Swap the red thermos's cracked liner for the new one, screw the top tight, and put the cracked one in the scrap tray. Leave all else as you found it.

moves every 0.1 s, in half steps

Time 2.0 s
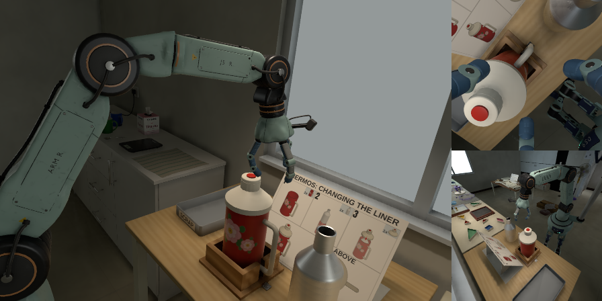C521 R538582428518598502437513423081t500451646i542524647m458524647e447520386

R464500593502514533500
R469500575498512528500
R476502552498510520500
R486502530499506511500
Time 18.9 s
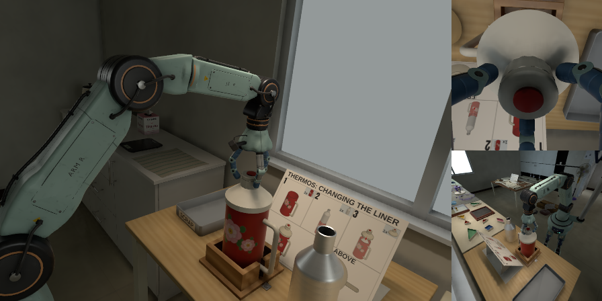C521 R526598446500600500478500597065t500460647i535520647m465521646e455528397

R500502500501498502500
Rt500506500i496498500
R500500500500498500500t500506500i496498500m504498500
R498500501t500506500i499500500m504498500
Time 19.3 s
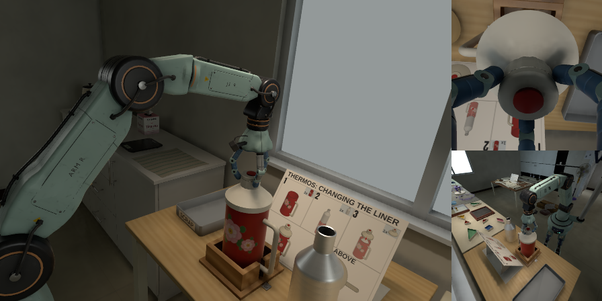C521 R526598446500600500476500597055t500466647i532518647m469518646e455528397

R498500501500498500500t500500499
Rt500507498i493495498m506496499
R500502500500494500500t500519493i477486491m521488491
R500500500500470500500t500530487i465479481m533481481
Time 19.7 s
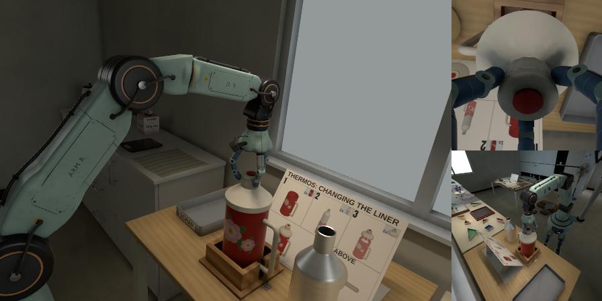C521 R526598446500600500471500596051t500467647i530518646m471516646e455528397

R500500500500444500500t500533484i463478477m537480477
R500498500500422500500i464477478m537480478
R498498501500406500500t500531485
R498498501500398500500i465476478
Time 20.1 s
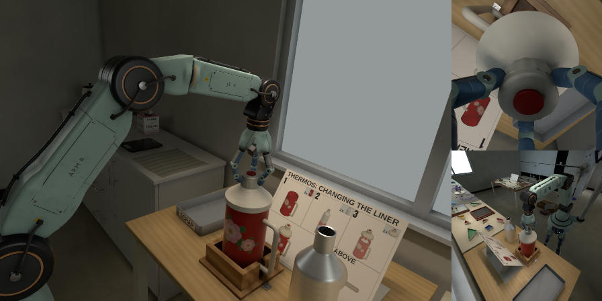C521 R526598446499600500420500560050t500468646i529519646m471516646e455528397

R498498501500398500500
R500498500500398500500
R499498498500398500500
R499500498500410500500
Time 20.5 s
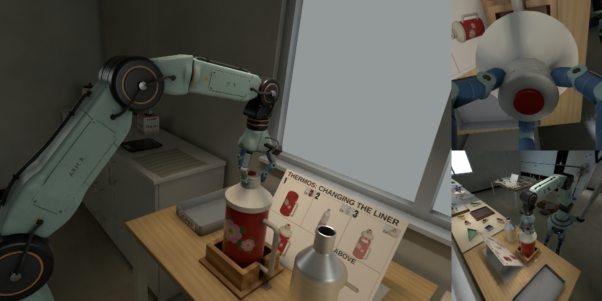C521 R526598446500600499400500497050t500468646i529518646m472516646e455528397

R499498498500426500500
R500492500500458500500
R500486500500486500500
R499488498
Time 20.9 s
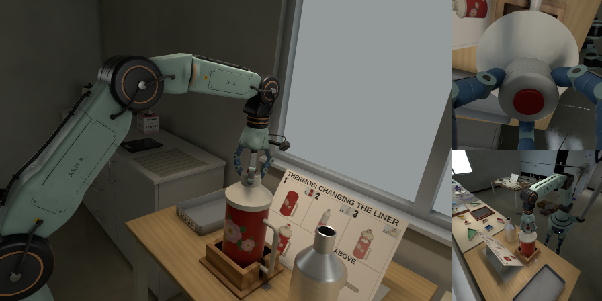C521 R526596446500600499407500462050t500468646i529518646m472516646e455528397

hold
R500498500i465475478m536481478
hold
R500496500
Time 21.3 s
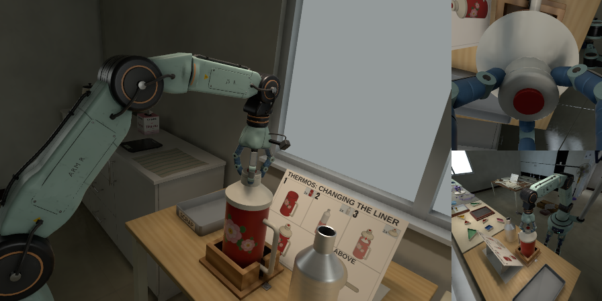C521 R526596446500600499407500463050t500468646i530518646m472517645e455528397

R500484500
R500466500500502500500
R498444501500506500500
R494428502500512500500
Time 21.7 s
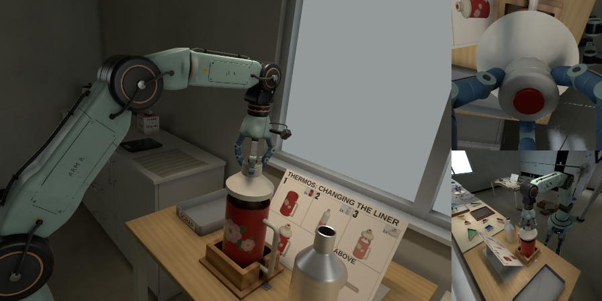C521 R526588446500600499406500465050t500468646i530517646m472517645e455528396

R478426509500524500500
R457434516500536500500
R431460526500544500500
R410484535500548500500
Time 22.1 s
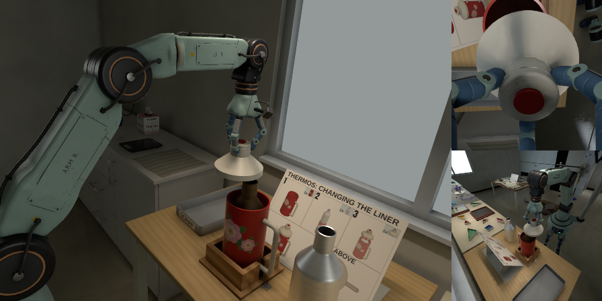C521 R514575451500600500400500494050t500468646i530517646m473517645e449524396

R403500537498548501500
R404512535499548503500t500531486m535480479
R412534532501548502500
R421554529500548500500
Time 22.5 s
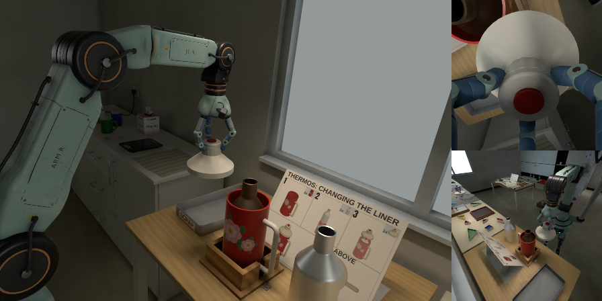C521 R494580459500600499405501530050t500468646i530517646m473517645e438519393

R434572523501548502500
R447586519501548502500
R457592516500546500500
R462594514500546500500
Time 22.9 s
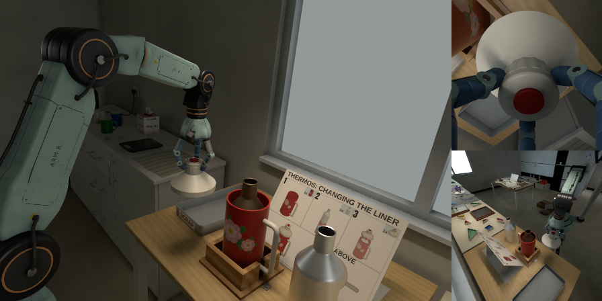C521 R482600463500600499422501562050t500468646i530517646m473517645e434517393

R464596511503546501500
R466596511503544501500
R466596511500544500500
R466596513500544500500
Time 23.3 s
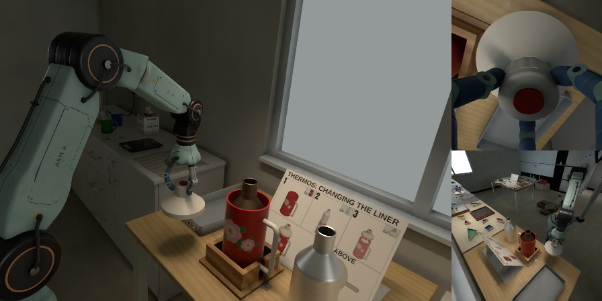C521 R475621466500600499447500585050t500468646i530517646m473517645e434520398

R468598510500546500500m534479479
R469596510500544500500
R477596507500540500500
R485590505502534499500
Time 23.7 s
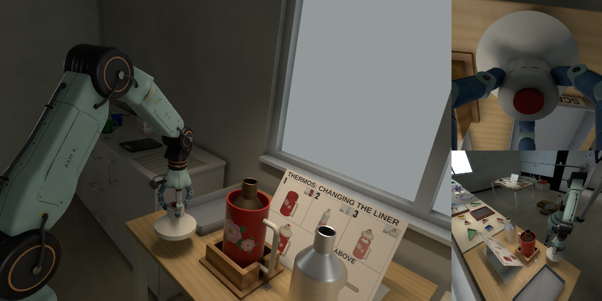C521 R469643468500600499477501597050t500468646i530517646m472516645e437525407

R492582502502524499500
R496568499500514500500
R500552500
R500538500502502499500
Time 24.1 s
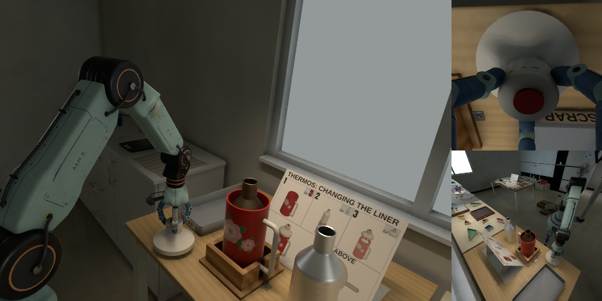C521 R468657468500600499486501599050t500468646i530517646m472516645e440531414

R499526498
R499520498
hold
R500502500
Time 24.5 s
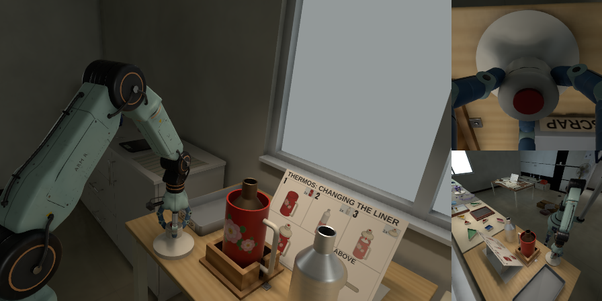C521 R468660468500600500486500599050t500468646i530517646m472516645e441533415

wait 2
Rt500516494i480486492m519488492
Rt500499500i499500500m501500500
Rt500498500i502501500m498501500
R500502500t500496500i503502500m497502500
Rt500492500i507504500m493504500
Rt500491500i507504500m492505500
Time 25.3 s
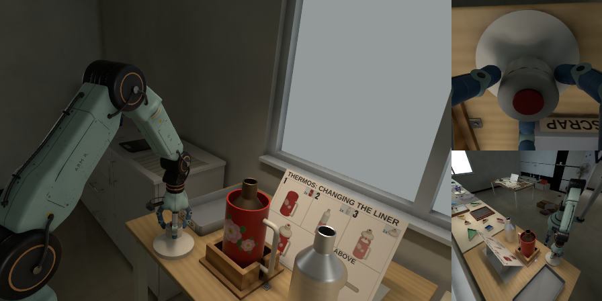C521 R468660468500600500486500599062t500461646i535520646m467519646e441533415

Rt500494500i504502500m494503500
Ri501500500m497501501
R500490500
R500476500
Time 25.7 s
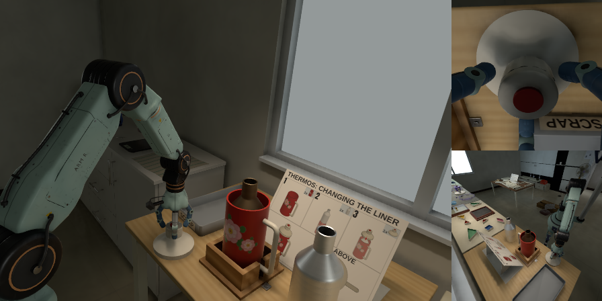C521 R468659468500600500486500599070t500457646i538522646m462521647e441533415

R502454499500504500500
R504430499502508499500
R508414493506520498500
R515406489511536494500
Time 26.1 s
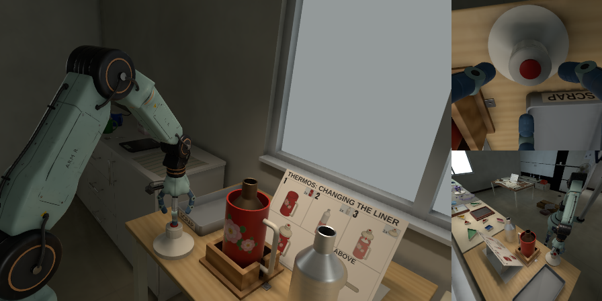C521 R470643467502600504498497600070t500457646i537521646m463521647e437526407

R520408485515548493500
R524414484517552495500
R526418483520554496500
R526416483520556498500
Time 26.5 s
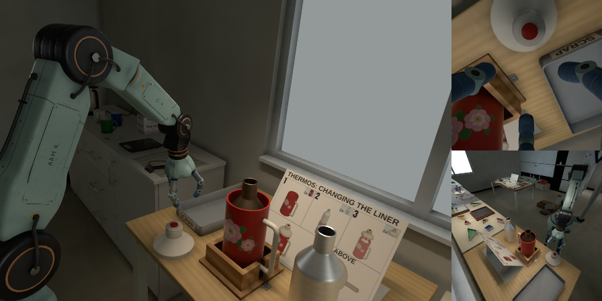C521 R475623464509598516537482591070t500457646i537521646m463521647e431516393

R526418481521556502500
R528420483523556501500
R530422482524556503500
R533424479527554504500
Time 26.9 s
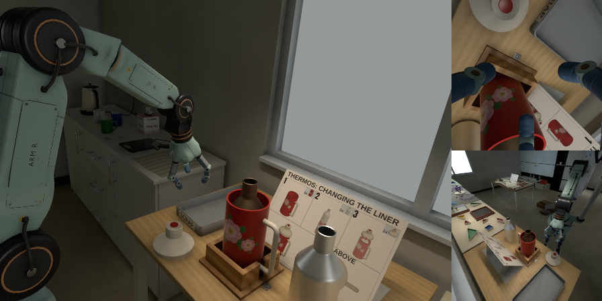C521 R482606460517595528571469563070t500457646i537521646m463521647e424511380

R538430475527552504500
R545436471527552506500
R553446469528552510500
R558458465529550512500
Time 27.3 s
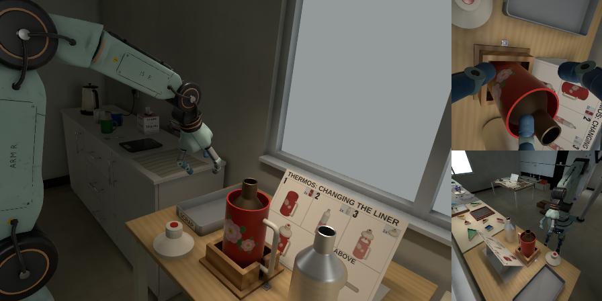C521 R492592454524589540591465523070t500457646i537521646m463521647e418509372

R563474461531550511500
R570484457531550513500
R574490456532548515500
R574494456532546515500
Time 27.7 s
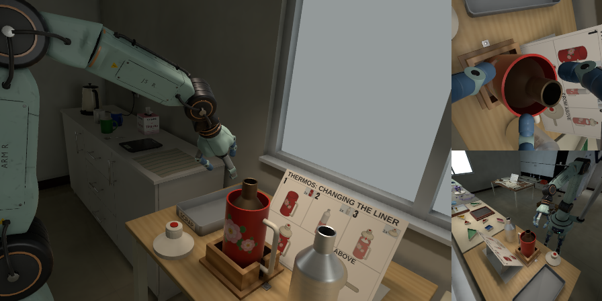C521 R508588444531581550595475480070t500457646i537521646m463521647e417509371

R574494456535544516500
R572494456535542516500
R563496461530536516500
R546498473523526512500
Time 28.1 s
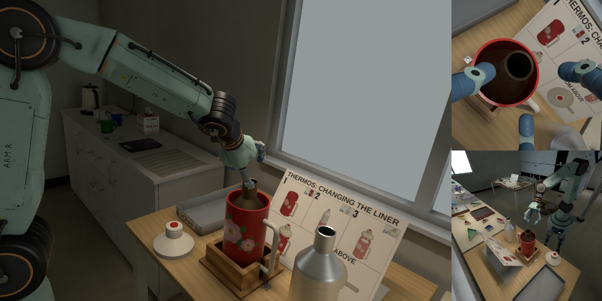C521 R523587436537572559587496450070t500457646i537521646m463521647e421510374

R526498483513516508500
R510498493505508503500
hold
hold
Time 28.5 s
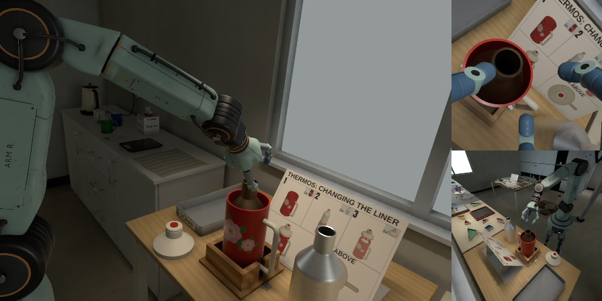C521 R525587434539570560584500445070t500457646i537521646m463521647e423510374

hold
Rt500480500i489494501m512494501
hold
Rt500482500i489494501m512494500
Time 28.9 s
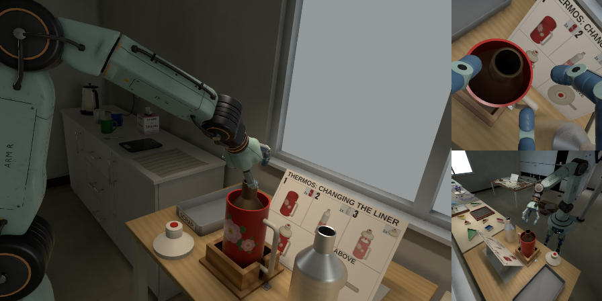C521 R525587434539570560584500446069t500443647i531518647m470517648e423510374

Rt500492500i489494499m511494499
hold
hold
hold
Ri499499500
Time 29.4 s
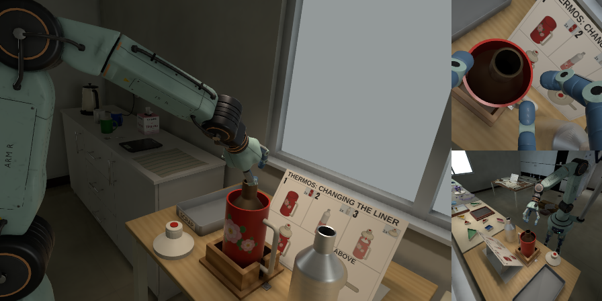C521 R525587434539570560584500446058t500435647i520512646m481511647e423510374

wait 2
R504514507
R509530516
R514546523
R517554526
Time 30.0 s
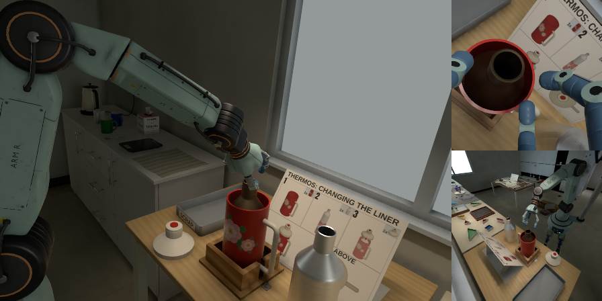C521 R527593437539570559584500446058t500435647i520511646m481511647e428511376

R514552525
R510544520501500502500
R507536517
R506528513500500500500
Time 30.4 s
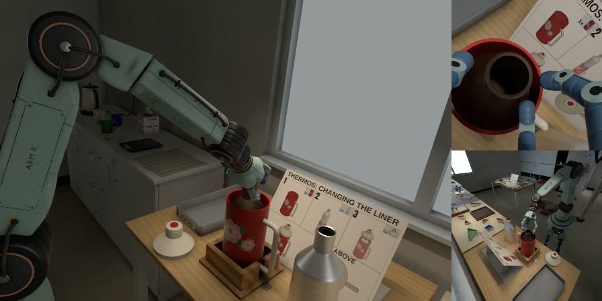C521 R529603442538571560584501446058t500435647i520511646m481511647e435513379

R504516507
R501506502
hold
hold
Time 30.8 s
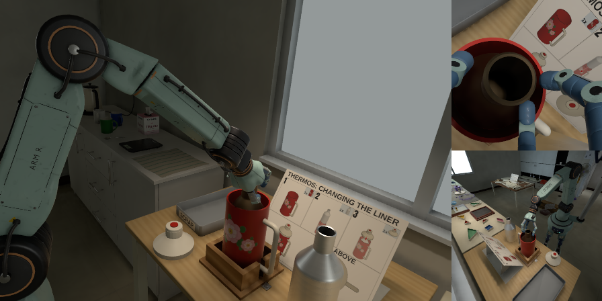C521 R530605443538571560584500446058t500435647i520511646m481511647e437514380

Rt500511500i496498500m504497500
hold
Rt500510500i496498500m504497500
Rt500506500i496498500m505497500
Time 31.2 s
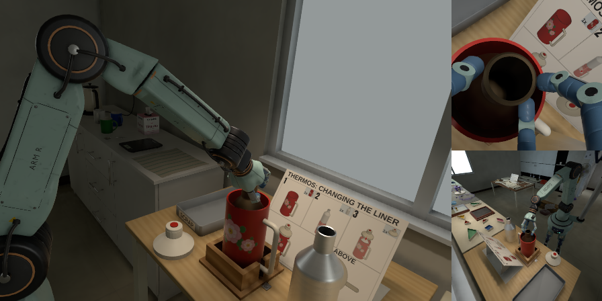C521 R530605443538571560584500446045t500446647i516509646m484509647e437514380

Rt500505500i496498500m505498500
Rt500505500i496498500m505498500
Rt500500499i496497500m505497500
Rt500499500i496497500m501499500
Ri495497500
